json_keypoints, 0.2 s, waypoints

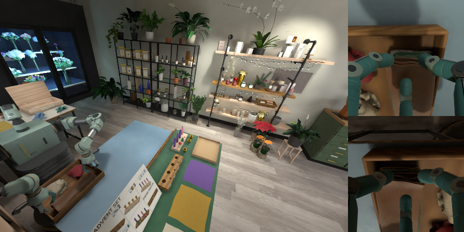R 494 -201 108, 0 1 -100, -86 51 0, 38, tips 0 -27 146, 23 13 146, -24 14 147. L 498 103 108, 0 0 -100, 87 49 0, 38, tips 0 27 147, 23 -14 147, -23 -13 147. Base. Camera 1316 -275 1039, -31 80 -51, 92 40 6
{"right": {"points": [494.3, -201.4, 227.5, 519.5, -215.6, 107.5, 469.1, -186.0, 107.6], "thumb": [0.0, -27.1, 146.3], "index": [23.4, 13.3, 146.2], "middle": [-23.9, 13.7, 146.6]}, "left": {"points": [497.6, 102.9, 227.5, 522.7, 117.2, 107.6, 472.5, 88.7, 107.5], "thumb": [0.0, 26.9, 146.6], "index": [23.2, -13.8, 146.7], "middle": [-23.2, -13.4, 146.6]}, "base": [0.0, 0.0, 0.000]}

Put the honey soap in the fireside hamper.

{"right": {"points": [490.5, -201.5, 244.4, 515.5, -215.7, 124.3, 465.2, -186.1, 124.5], "thumb": [0.0, -26.6, 146.3], "index": [22.9, 12.6, 146.1], "middle": [-24.0, 13.7, 146.6]}, "left": {"points": [493.9, 104.7, 243.9, 519.0, 119.2, 123.8, 468.2, 90.4, 123.9], "thumb": [0.0, 26.5, 147.1], "index": [22.6, -13.1, 146.6], "middle": [-23.4, -13.7, 146.5]}, "base": [0.1, -0.1, 0.000]}
